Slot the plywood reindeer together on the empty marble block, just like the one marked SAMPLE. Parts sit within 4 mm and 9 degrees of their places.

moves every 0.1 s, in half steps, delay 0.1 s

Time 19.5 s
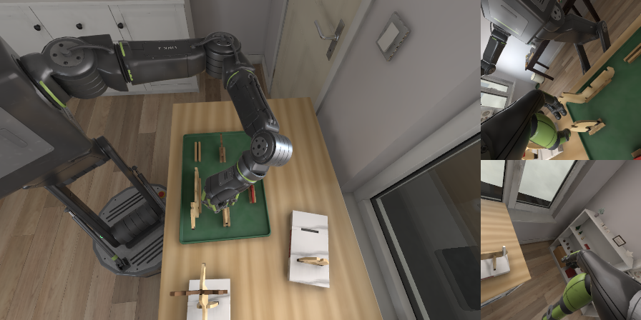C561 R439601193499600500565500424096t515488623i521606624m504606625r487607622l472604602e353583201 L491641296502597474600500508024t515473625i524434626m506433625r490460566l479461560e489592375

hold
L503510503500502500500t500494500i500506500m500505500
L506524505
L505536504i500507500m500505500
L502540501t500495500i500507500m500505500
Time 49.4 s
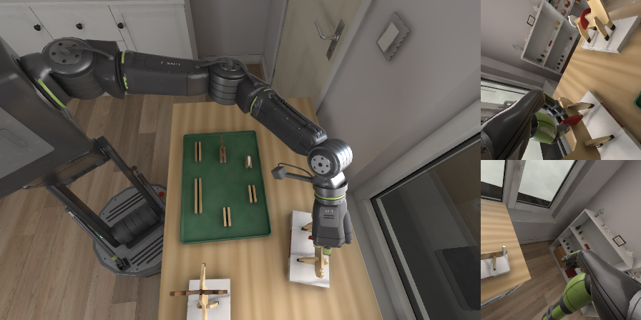C561 R439601193499600500565500424096t515488623i521606624m504606625r487607622l472604602e353583201 L552640273534594493519501598002t515462624i524445625m506445625r490457556l478458551e493594355

hold
L496502500
L496506500
L496506500
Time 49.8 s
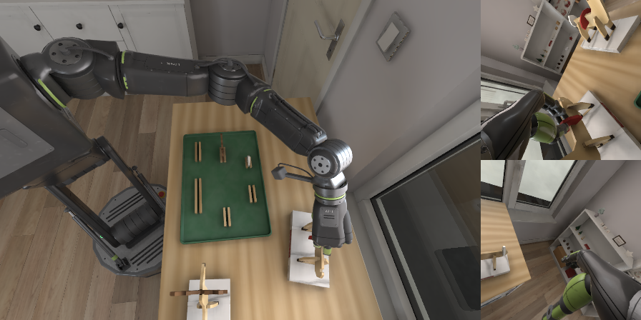C561 R439601193499600500565500424096t515488623i521606624m504606625r487607622l472604602e353583201 L552640273534594493519501598002t515462624i524445625m506445625r490457556l478458551e493595355

L497504501
L497502501
hold
hold
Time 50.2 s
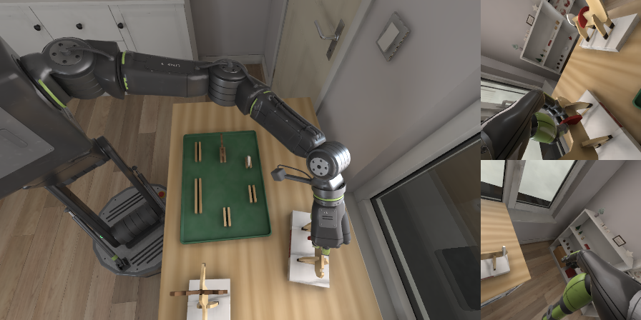C561 R439601193499600500565500424096t515488623i521606624m504606625r487607622l472604602e353583201 L552642273534594493519501598002t515462624i524445625m506445625r490457556l478458551e493595355

L496498500t502491497i499504498m500504498
L496500500t501497499i500501499m500501499
Lt500501500i500499500m500499500
Lt500503500i500497500m500497500
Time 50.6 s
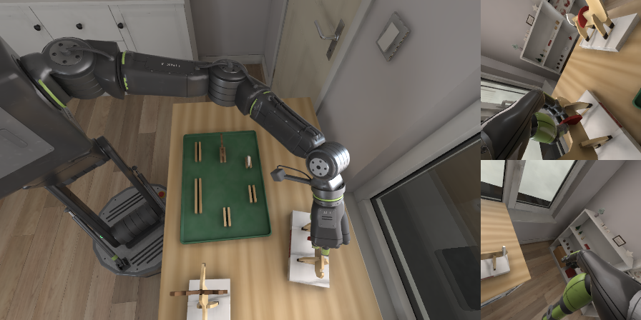C561 R439601193499600500565500424096t515488623i521606624m504606625r487607622l472604602e353583201 L552642273534594493519501598003t515462624i524444625m507445625r490457556l478458551e493595355

Lt500505500i500495500m500495500
L497492501t500510500i500491500m500490500r500500503l500501501
L497474501t500508500m500492500r500501504l501503503
L497454503t500504500r500502507l501502505e503480499
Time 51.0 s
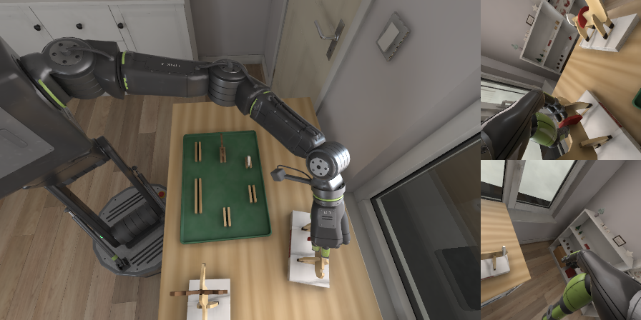C561 R439601193499600500565500424096t515488623i521606624m504606625r487607622l472604602e353583201 L552642273533594493519501598018t515470624i524437625m507437625r490457558l478459552e493595355

L491432511500506500500m500499500l500501503e504468506
L482420525500516500500r500500503l500500502
L471426544500530500500r500500502l500500502
L463440562500542500500r500500502
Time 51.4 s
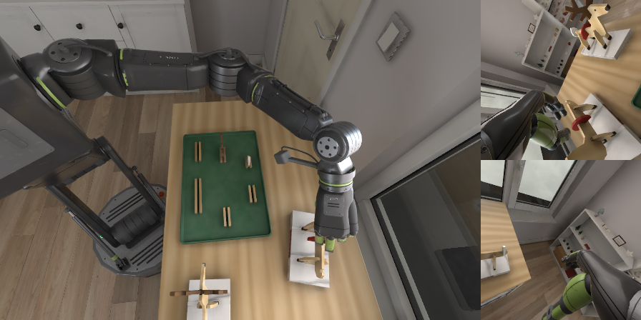C561 R439601193499600500565501424096t515488623i521606624m504606625r487607622l472604602e353584201 L550628277533594490527501596023t515472624i524435625m507434625r490459563l478461556e493590358

L455460579502548501500
L450476589502548501500r500501501l500500502
L444494600502550501500r500501501
L439506604501550503500
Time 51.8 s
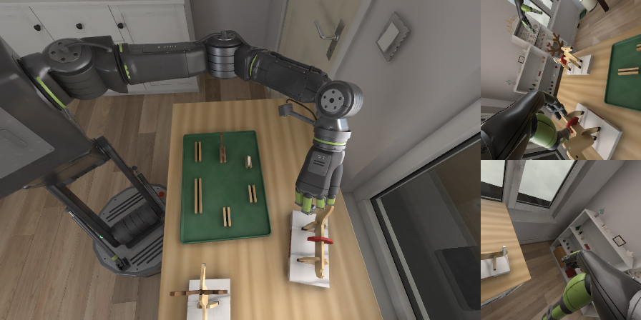C561 R439601193499600500565500424096t515488623i521606624m504606625r487607622l472604602e353583201 L540620294529594479558500581022t515472624i524435625m507434625r490460565l478461559e491588370

L438520606501548503500l501500501
L440530607502546501500
L442538603502546501500
L443546601501548503500
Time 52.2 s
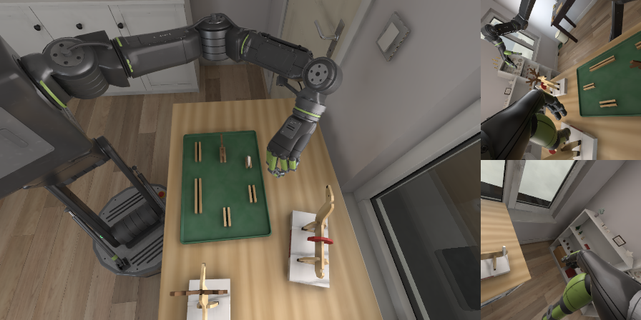C561 R439601193499600500565500424096t515488623i521606624m504606625r487607622l472604602e353583201 L528625316520594471583500556022t515472624i524435625m507434625r490460566l479461560e485587386

L445556596501548503500
L448564590502548501500
L452572581502546501500
L459578571502542501500
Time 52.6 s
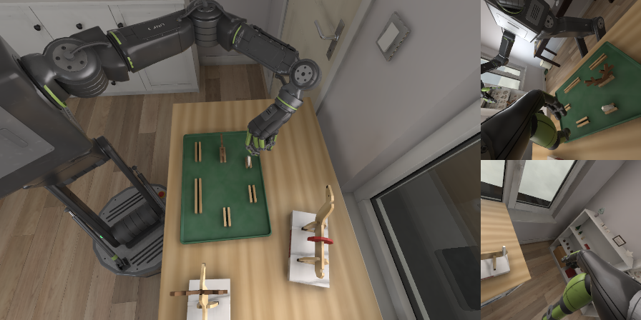C561 R439601193499600500565500424096t515488623i521606624m504606625r487607622l472604602e353584201 L517637336509594466597500524022t515472624i524435625m507434625r490460566l479461560e478584396

L470576550500526500500
L480570535502512501500
L487556518
L493538506
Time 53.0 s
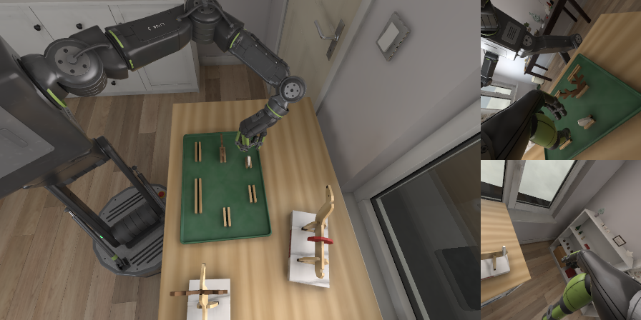C561 R439601193499600500565500424096t515488623i521606624m504606625r487607622l472604602e353584201 L511653346502594465600500508022t515472624i524435625m507434625r490460566l479461560e477583399

L497518501
hold
hold
hold
L496510498t500495500i500505500m500505500
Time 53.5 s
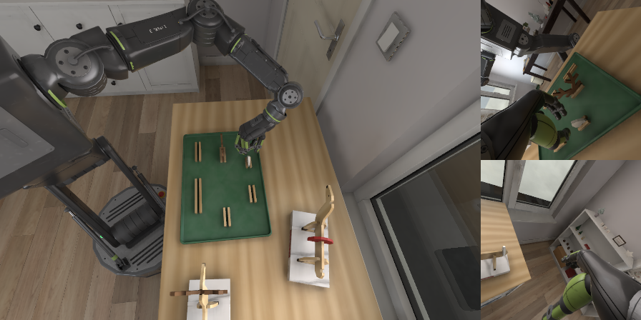C561 R439601193499600500565500424096t515488623i521606624m504606625r487607622l472604602e353584201 L511657346502594465600500508022t515472624i524435625m507434625r490460566l479461560e477585398

L495526498
L495536498i500505500m500505500
L496538500t500496500i500505500m500505500
L497530501t500496500i500505500m500505500
